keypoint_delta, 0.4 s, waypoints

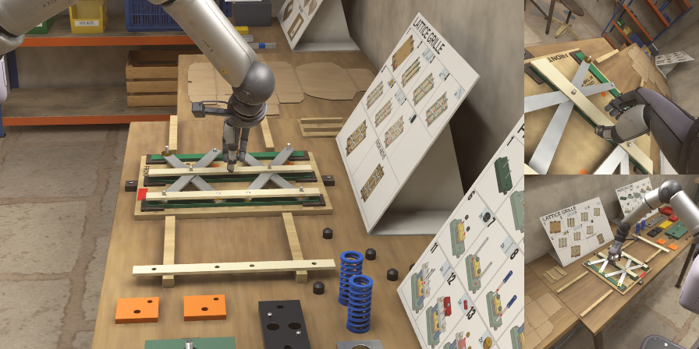R -52 577 1388, -11 99 -1, -10 0 99, 28, tips 13 19 105, 18 59 106, 4 60 106, -10 61 103. Base. Camera 628, 0 40 92, 100 -1 0

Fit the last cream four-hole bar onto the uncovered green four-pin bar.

R508474347497500505501500496t500500500i500500500m500500500r500500500 B500500500
